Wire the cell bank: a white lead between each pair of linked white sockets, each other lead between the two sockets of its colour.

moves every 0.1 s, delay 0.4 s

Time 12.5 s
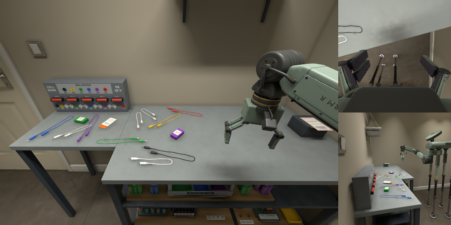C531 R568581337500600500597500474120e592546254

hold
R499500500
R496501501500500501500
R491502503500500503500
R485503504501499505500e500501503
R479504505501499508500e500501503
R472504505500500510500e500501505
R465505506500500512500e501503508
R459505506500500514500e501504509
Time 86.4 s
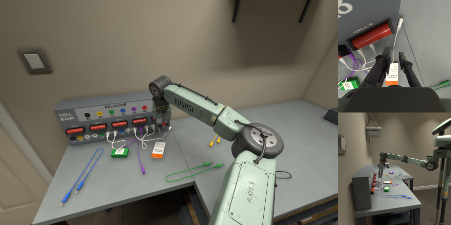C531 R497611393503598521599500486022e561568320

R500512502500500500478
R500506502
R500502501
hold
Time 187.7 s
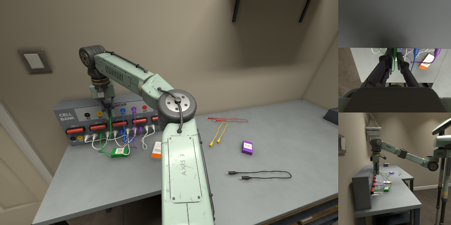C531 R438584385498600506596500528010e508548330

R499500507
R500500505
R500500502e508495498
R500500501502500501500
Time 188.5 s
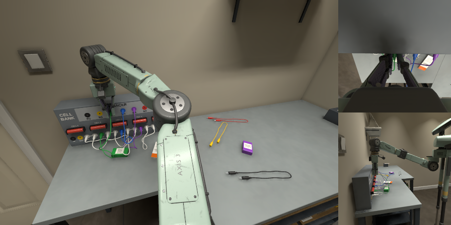C531 R437584387498600506596500528010e507548330

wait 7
R500499500500500500510
hold
hold
hold
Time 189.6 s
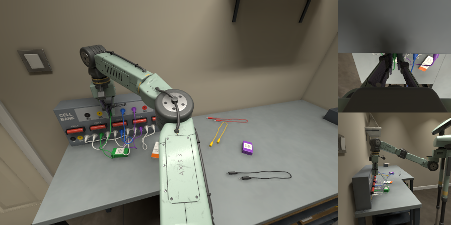C531 R437584387498600507596500528010e507548330

R501498499
R501492498
R505485494500498500500
R512481489500494500500
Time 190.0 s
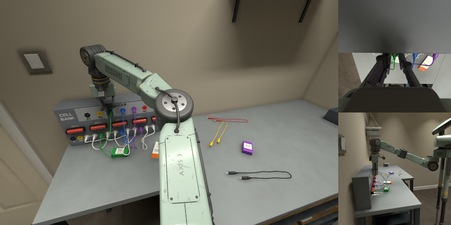C531 R437584387498600507596500528020e507548330

R525486484500488500503
R539498480500480500503e552498494
R550508477500473500500e564504492
R556512476499469500500e567510488
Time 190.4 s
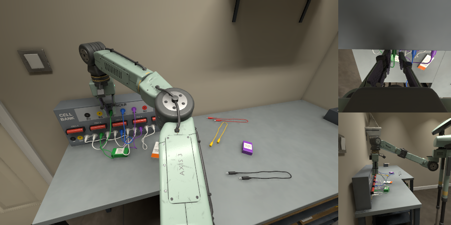C531 R438581386498600507596500529020e508547329

R559513476499467500500e565515485
R560511479499467500500e560519482
R563510485499466500500e554521481
R563507496499466500500e544515479
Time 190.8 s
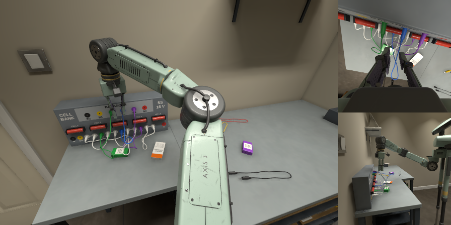C531 R453578378496600507584499554023e527545327

R565505506499465500500e537507477
R563502512499467500500e528500478
R564501515499467499500e522498480
R563503516500467499500e517503486
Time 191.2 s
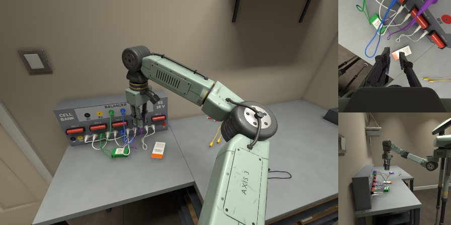C531 R478583370493600505550499587023e553553320

R564508517500466500500e516501485
R562515515500466500500e515505487
R558522512501467500500e513506490
R556529511500467500500e512508490
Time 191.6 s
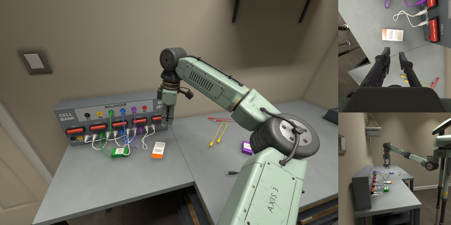C531 R505584374491600500502500600023e567554310

R555533510500467499515e511513492
R552533509501468499500e509516497
R543530508501473500500e507510495
R531526505500481500500e504504496
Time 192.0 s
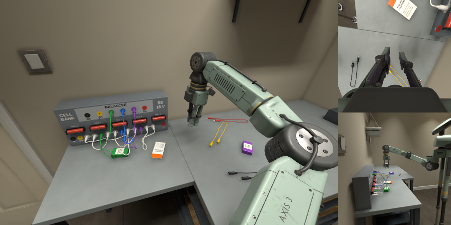C531 R532590380492600496455500589023e574557305

R517520503500489499500e502504499
R508517502501495499500
R502512501
R500506500
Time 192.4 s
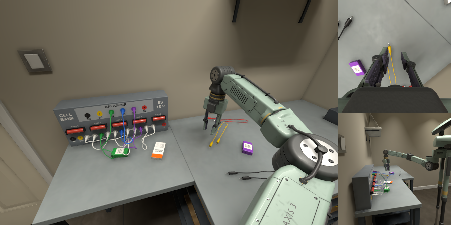C531 R553604384494600493420499560037e577562303

hold
R499500500
hold
R499501499500500500484
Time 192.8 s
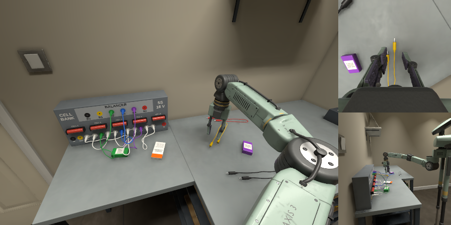C531 R558611385495600493415500552038e579564302

R498505497501500499500
R495510494502500499500
R493517490503501498500
R493520489503502498500e511506487
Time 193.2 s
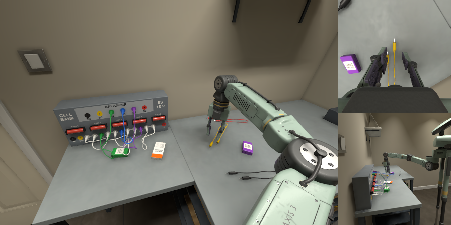C531 R558611385495600493415500552038e579564302

R496521493e507506492
R498517497
R499514499
R501510502
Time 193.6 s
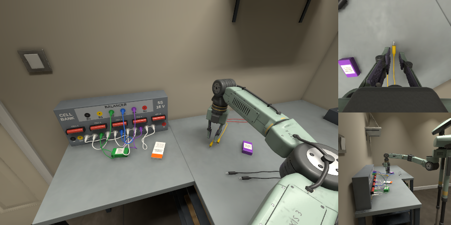C531 R556616383497600496415500552022e582566299

R505505506
R507502510
R507502511
R506502509
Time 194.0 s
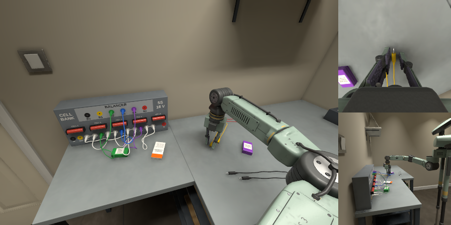C531 R555623381498600497416500554022e584569297

R503502505
hold
hold
R500501501500500500478
